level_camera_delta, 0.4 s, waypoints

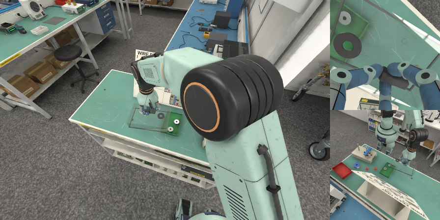R -79 556 386, -2 100 -2, -98 -1 18, 10, tips 0 -12 145, 11 6 146, -12 7 145. Base. Camera 1525, 0 82 58, 100 0 0

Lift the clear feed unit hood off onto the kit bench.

R420552516500500501505t500520488i469486477m530486478
